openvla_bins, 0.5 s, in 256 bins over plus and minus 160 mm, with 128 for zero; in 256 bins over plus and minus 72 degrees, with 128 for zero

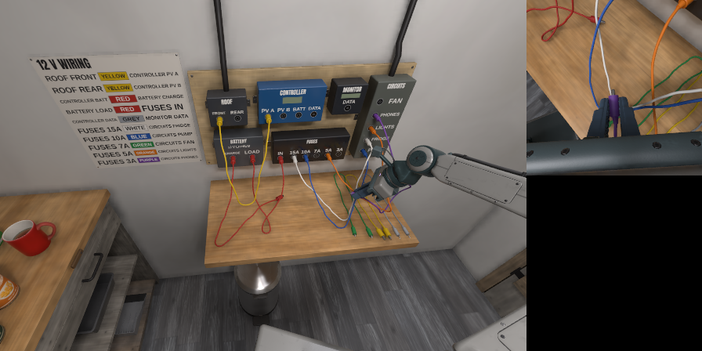R 304 58 769, -46 42 78, 53 -57 62, 13. Base. Head 15 43. Camera 1577, 0 -73 -68

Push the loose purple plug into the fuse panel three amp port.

126 76 127 127 176 172 0 128 128 128 128 128
